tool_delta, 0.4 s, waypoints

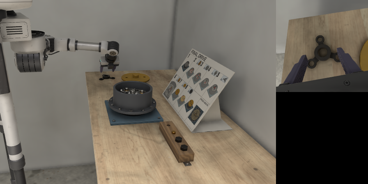R -174 512 1622, -22 76 61, 94 0 34, 67. Base. Camera 574, 1 37 93, 100 -4 0

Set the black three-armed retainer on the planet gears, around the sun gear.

R506500509503500497500
